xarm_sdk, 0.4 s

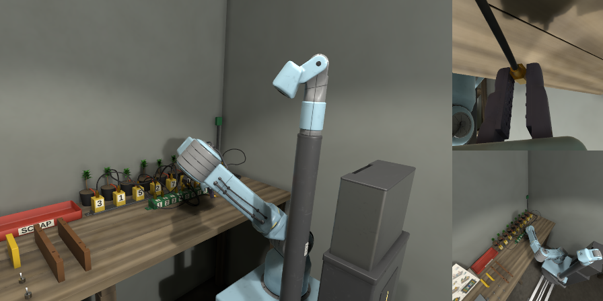R 442 6 73, -15 -31 -94, 75 -65 10, 13. Base. Camera -342 725 510, 68 -69 -23, -70 -71 5
arm.set_servo_cartesian([441.8, 6.1, 73.1, 174.1, 19.6, 47.1])
arm.set_gripper_position(154)
base.move(0.0, 0.0, 0.0)

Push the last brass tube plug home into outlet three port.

arm.set_servo_cartesian([472.4, 26.4, 151.5, 162.2, -8.4, 42.6])
arm.set_gripper_position(3)
base.move(0.0, 0.1, 0.0)
